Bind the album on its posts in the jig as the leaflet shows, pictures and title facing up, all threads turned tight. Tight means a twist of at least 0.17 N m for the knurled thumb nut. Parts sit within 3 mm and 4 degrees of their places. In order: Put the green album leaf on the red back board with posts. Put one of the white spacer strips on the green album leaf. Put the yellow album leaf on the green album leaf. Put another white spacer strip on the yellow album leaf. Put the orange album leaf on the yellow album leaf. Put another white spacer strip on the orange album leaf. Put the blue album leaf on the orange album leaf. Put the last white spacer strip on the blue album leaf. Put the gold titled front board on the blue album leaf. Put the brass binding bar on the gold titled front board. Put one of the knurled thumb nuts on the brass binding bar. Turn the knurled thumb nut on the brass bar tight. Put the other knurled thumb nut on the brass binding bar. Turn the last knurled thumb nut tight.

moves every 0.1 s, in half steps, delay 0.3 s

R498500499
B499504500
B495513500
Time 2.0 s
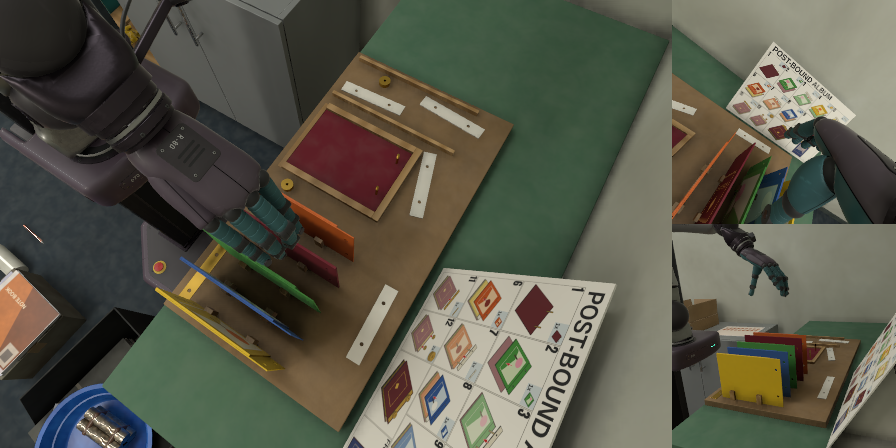C570 R475596289500600500585500447096t515488623i521606624m504606625r487607622l472604602e380531353

B489526500
B484539500
B481549500
B479555500
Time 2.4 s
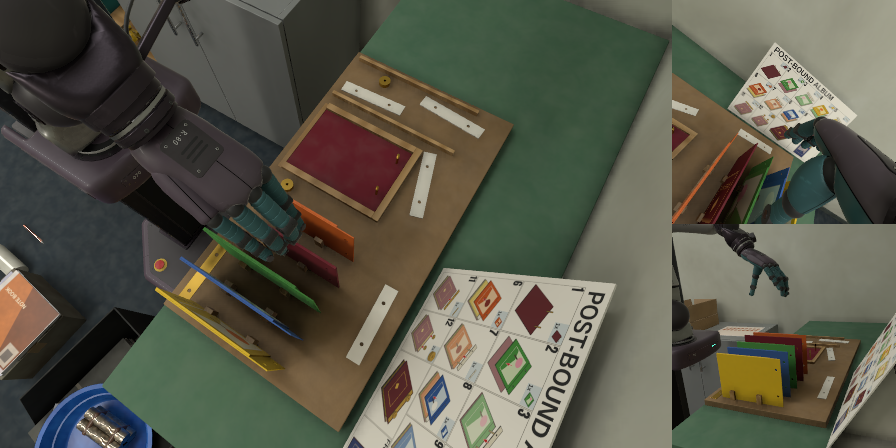C570 R476596292500600500585500447096t515488623i521606624m504606625r487607622l472604602e381531355

B478557500
B478557500
B479553500
B482546500
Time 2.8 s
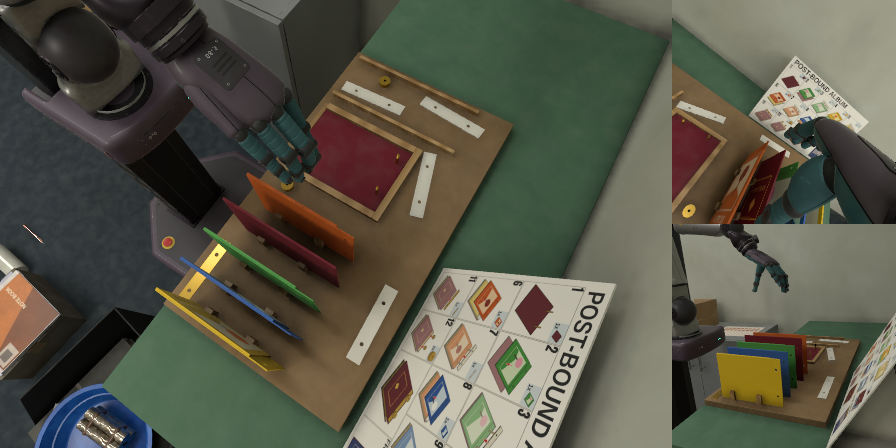C570 R480596315500600500585500447096t515488623i521606624m504606625r487607622l472604602e385531376

B486536500
B491524500
B495511500
hold
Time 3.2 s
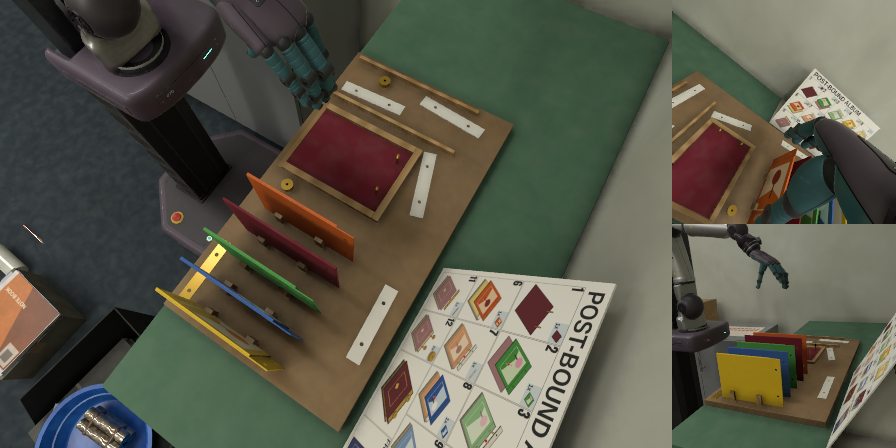C570 R485596339500600500585500447096t515488623i521606624m504606625r487607622l472604602e389531400

hold
hold
hold
hold
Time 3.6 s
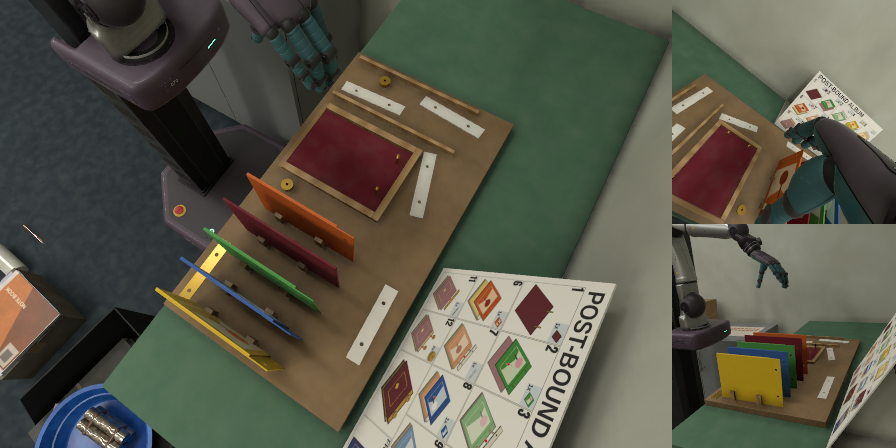C570 R485596343500600500585500447096t515488623i521606624m504606625r487607622l472604602e390531407

R497498501
hold
hold
R498496499
R498486499e500486500
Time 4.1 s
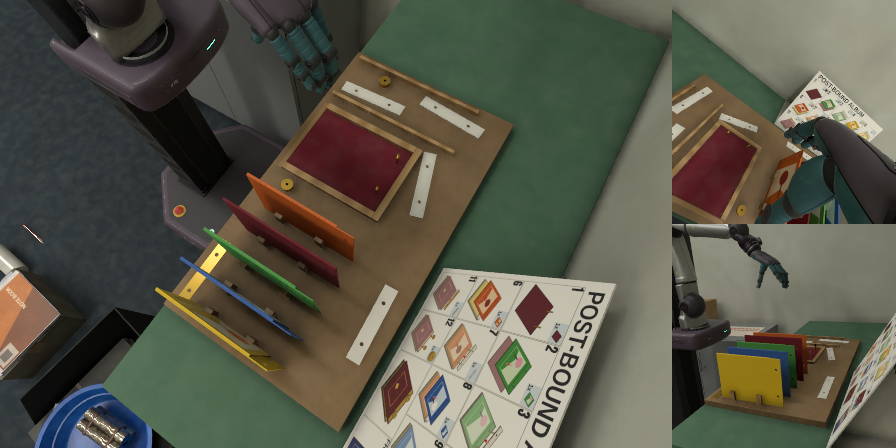C570 R486596343500600500585500447096t515488623i521606624m504606625r487607622l472604602e390531407

R498468499e500468500
R498448499e500452500
R498438499e500446500
R498436499e499446502
R497444501e500446500
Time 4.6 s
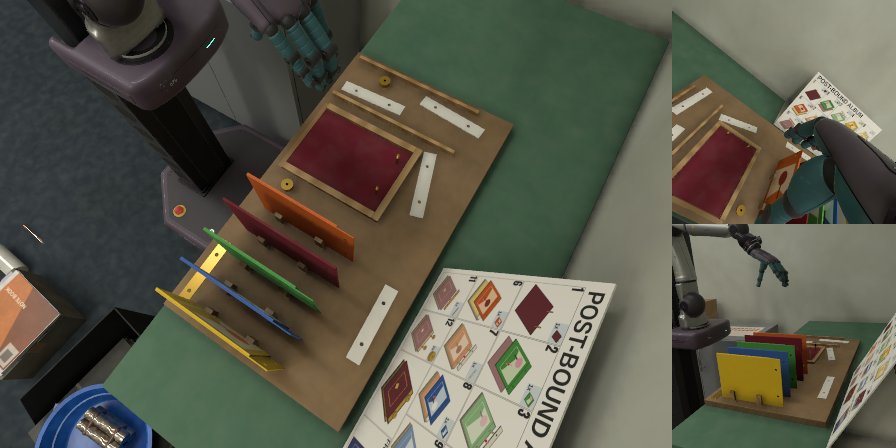C570 R486594343500600500585500447096t515488623i521606624m504606625r487607622l472604602e390529407

R497460501e501450498
hold
hold
hold
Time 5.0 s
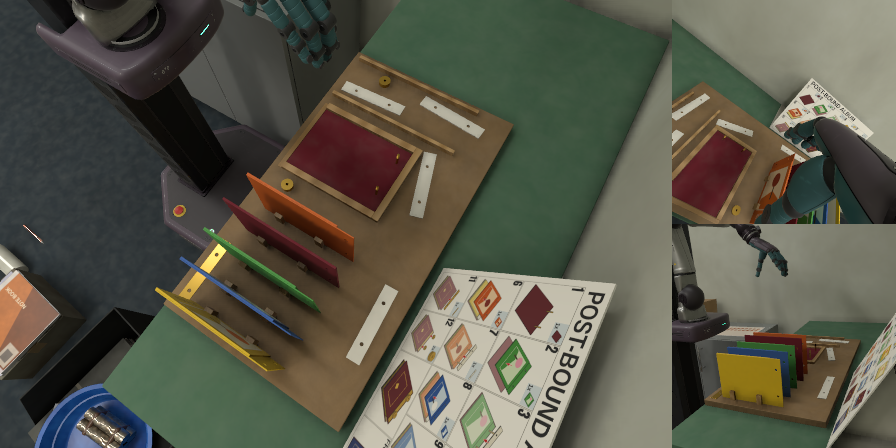C570 R486584343500600500585500447096t515488623i521606624m504606625r487607622l472604602e390520407

R498498499
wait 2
R480516487491522504500t500511501i500489501m500488500r500488500l500491504
R459534471481544510500
R433558451470568513500t500513501i500487500m500488500r500489500
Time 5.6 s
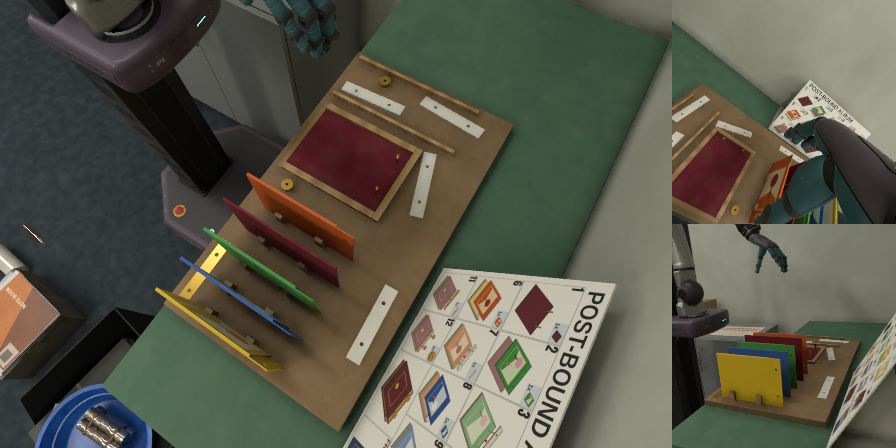C570 R485582343500600500585500447096t515488623i521606624m504606625r487607622l472604602e390516407

R414572436466576513500t500512500i500489500m500488500r500488500l501492503
R400580424468566501500t500512500i500488500m500488500r500488500l501481503
R394584418473548483500t500511500i500488500m500488500r500489500l500481502
R392582422484526457500t500511500i500488500m500488500r500488500l500486500
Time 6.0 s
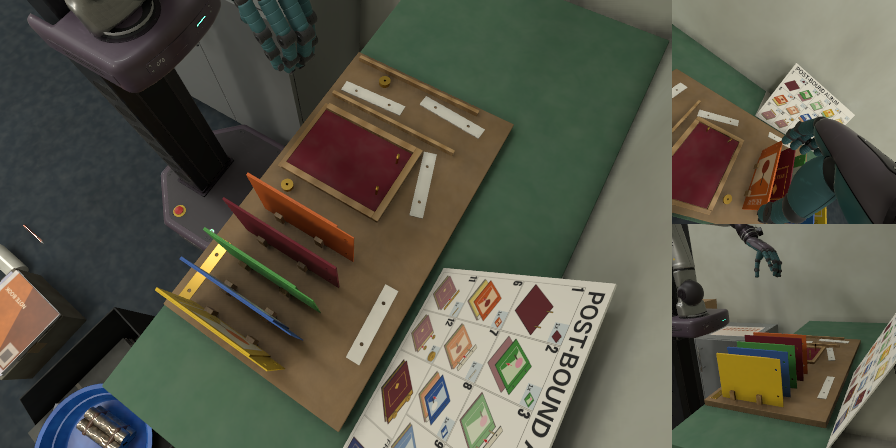C570 R480587339494600493573499431079t515500624i521593625m504594625r487595622l472596606e389516408

R394580431495512434500t500510500i500488500m500488500r500488500l500489500
R404568442500502425500t500509500i500488500m500488500r500488500l500494500
R425548457504500434500t500509500i500495500m500495500r500494500l500496500
R446534469506498451500t500505500i500496500m500495500r500495500
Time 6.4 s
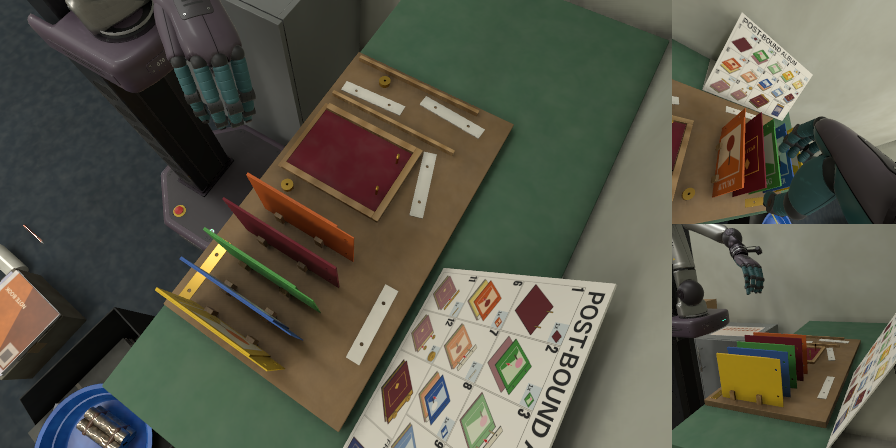C570 R464600325496598480547484413049t515514625i521577625m504578625r488579622l472575609e389517411

R460526476509496462500t501507498i500495499m500497499l500499500
R465526477511496467500t500502500i500498500m500497500
R467526478512496470500t500508498i500496499m500498499
R467526478512496470500t499499500i500501500m500499500
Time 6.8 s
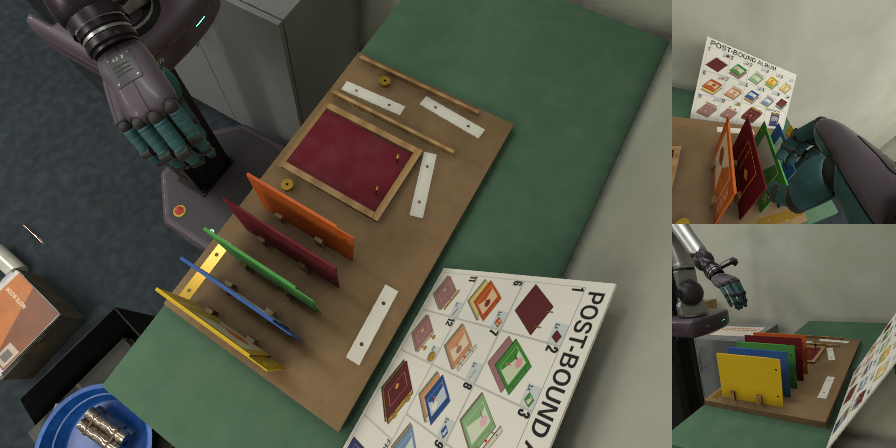C570 R453609317532593481538469413028t515525625i521567626m504568626r488568622l472569609e389517410

R467526478512496470500t500499500
R459540471517502459500t500498501e581512383
R448560458526510444500m500501500e581534321
R438582451533518429500e554562270
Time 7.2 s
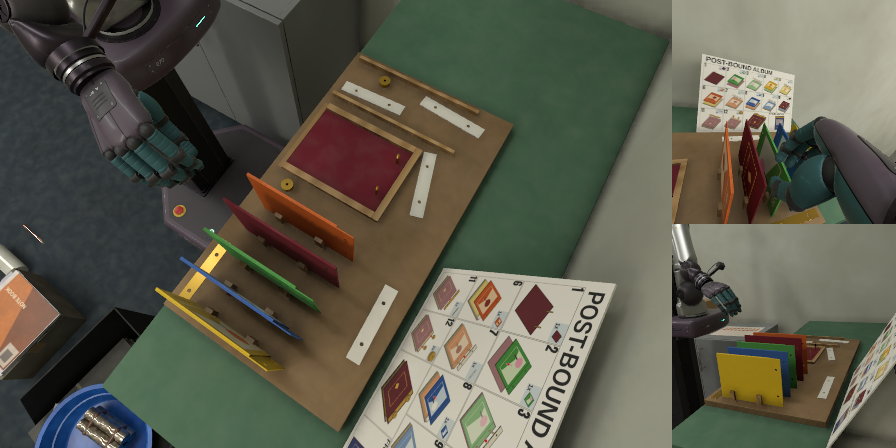C570 R448613314548587487534468412018t515531623i521563625m504565625r488566622l472568609e397516403

R445602450535536419500e520594247
R461616459535556414500e500626252
R483624473528576418500
R500622487523588424500
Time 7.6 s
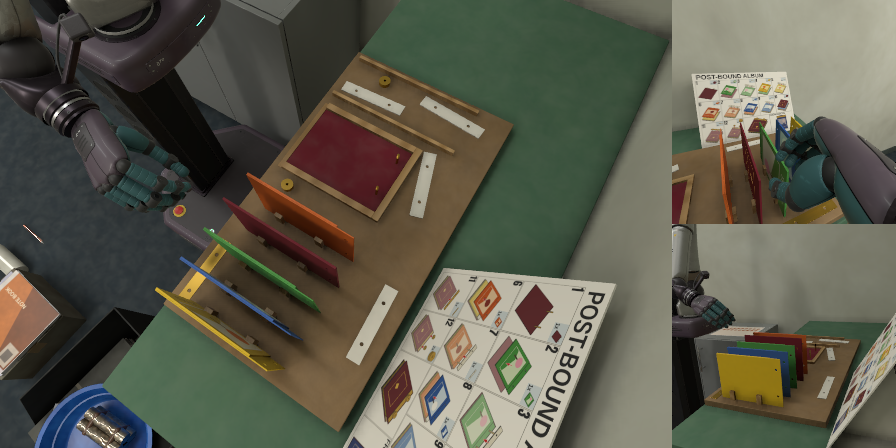C570 R442621308570571495523471407022t515529624i521565625m504565625r488566622l472568609e410519378

R508608498514584440500
R510586503509572453500
R508554507504546471500
R504526505503524486500
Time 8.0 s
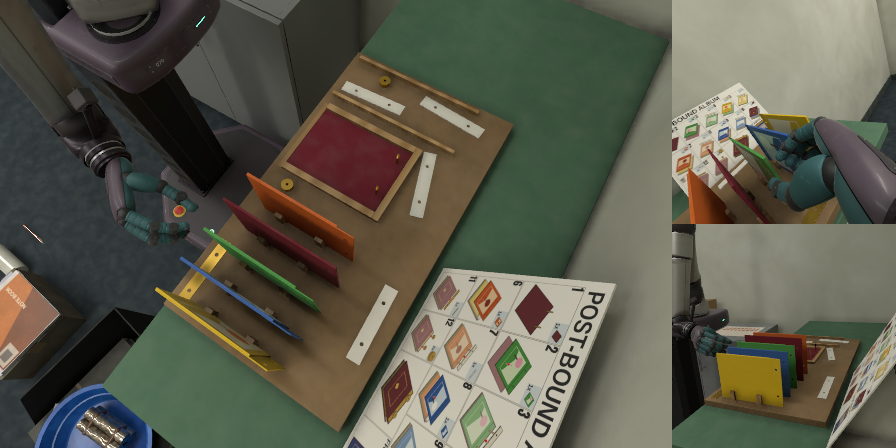C570 R439639301590534475478488403022t515529624i521565625m504566625r488566622l472568609e410541340

hold
hold
R501500503
hold
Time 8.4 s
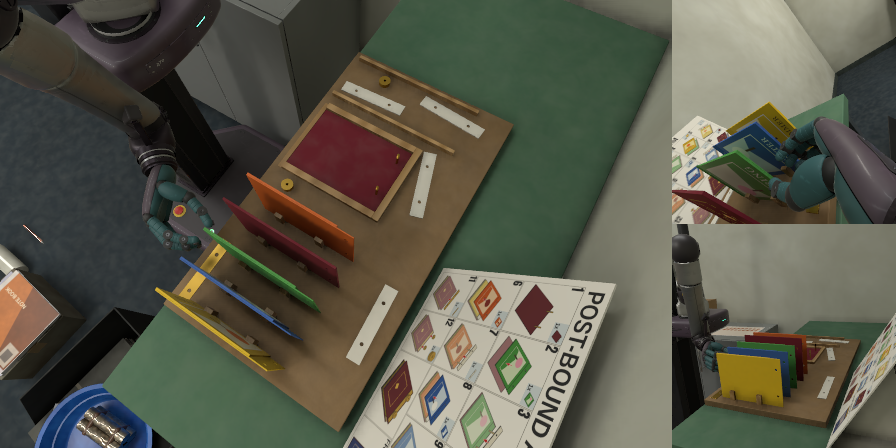C570 R440649300584518448447500415022t515529624i521565625m504566625r488566622l472568609e412560326

R510500499t500503499i500499500r500496500l500496500
R526500489t501516496i500493498m500496499
R546500477t500505499i500498500m500499500
R558500468t502516495i500492498m500495499
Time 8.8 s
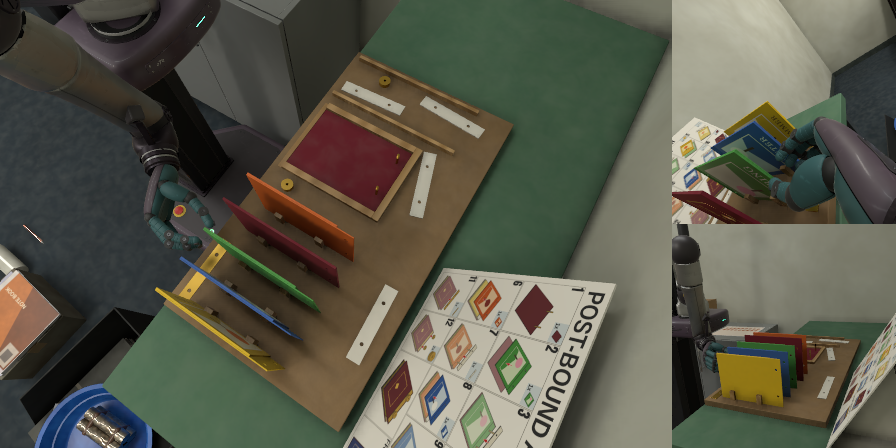C570 R440650301583518447446500416022t515529624i521565625m504566625r488566622l472568609e412561326

R564500462t500497501i500501500m500500501
R567500459499500502500t501506498i500496499m500497499r500497500l500497500
R567498459t500506498
R564498462t501509497i500495499m500497499l500499500
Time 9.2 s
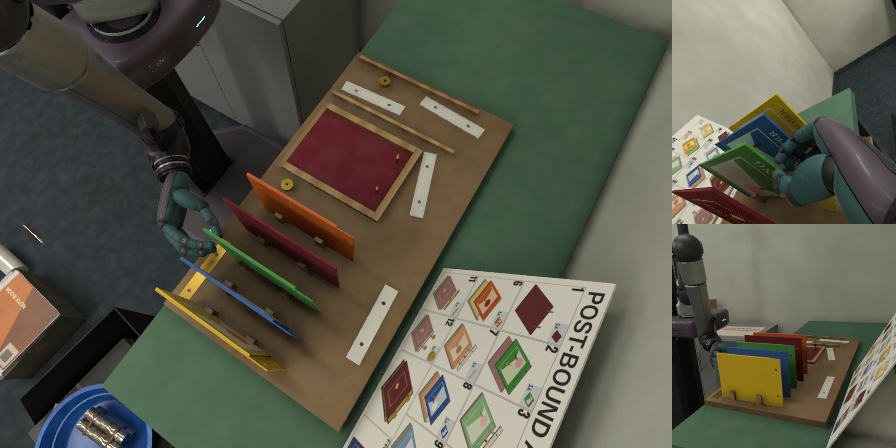C570 R447650297583517447446500416004t516541621i521559624m504562624r488562622l472564609e415560327

R551498468t501508497i499495498r500498500l500498500
R531498480t500506498i499494498m500498500r500498500
Rt500503499i500496499m500499500
Rt500501500i500498500l501499500
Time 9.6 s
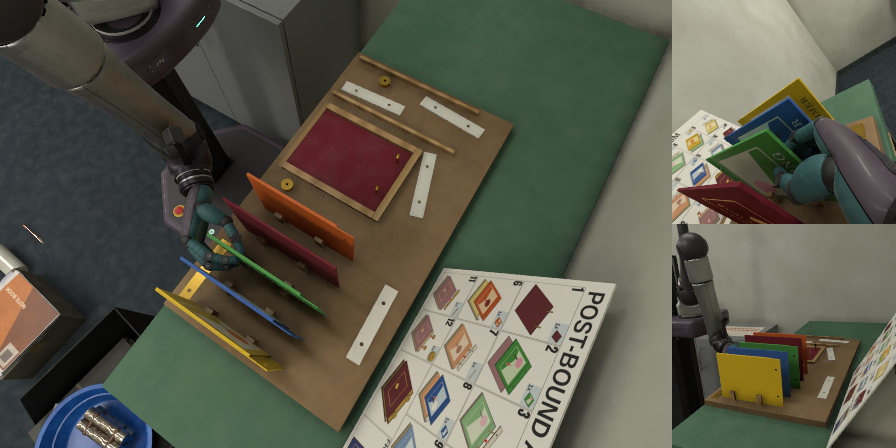C570 R458650290583518447446499416002t516543621i521559624m504560624r488560622l472562609e419559329

Rt500499501i500499500m500501500r500498500l501499500
Rt500497501
Rt500497501i500500501m500501501r500499500l500499500
Rt500497501
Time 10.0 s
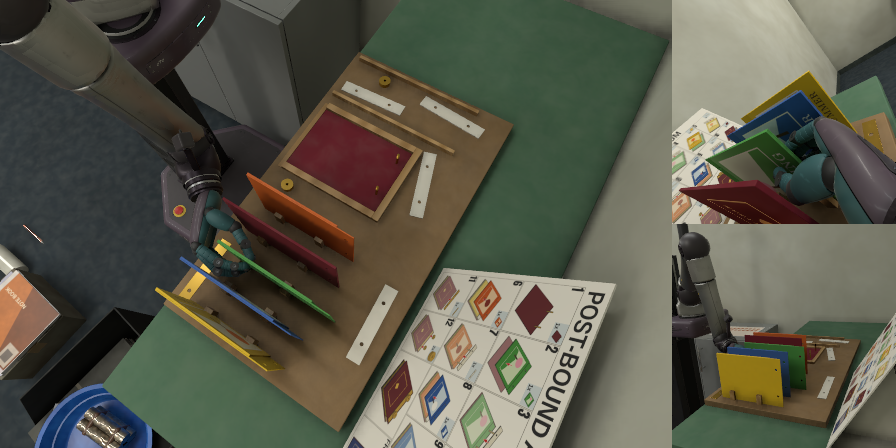C570 R461650288583518447446499416003t516542621i521559624m504559624r487558622l472560609e420559329

R496498503t500496501i500501500r500504499l500503500
Rt500496501i500501500m500501500r500505499l500506500
Rt499494501i500503500l500505500
hold
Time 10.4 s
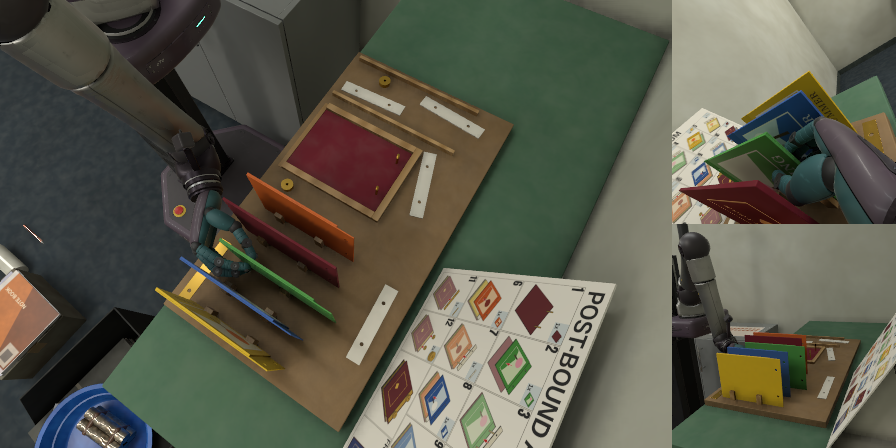C570 R461650288583518447446499416007t516538623i521559625m504561625r487557622l473559609e420558329

hold
hold
hold
hold
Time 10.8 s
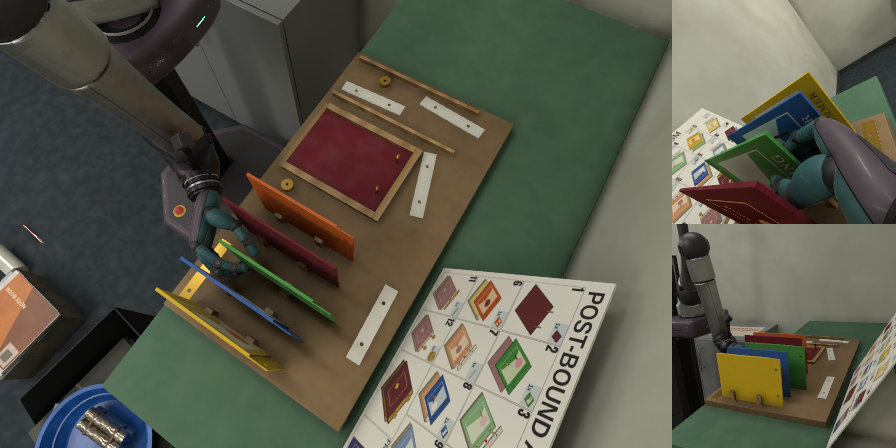C570 R461650288583518447446499416015t515532624i521562625m504561625r487562621l473564609e420558329

hold
Rt500504500i500496500m500496500r500496500l500495500
hold
Rt500504500i500496500m500496500r500496500l500495500
Rt500503500i500496500m500496500r500496500l500495500
Rt500503500i500496500m500496500r500496500l500495500
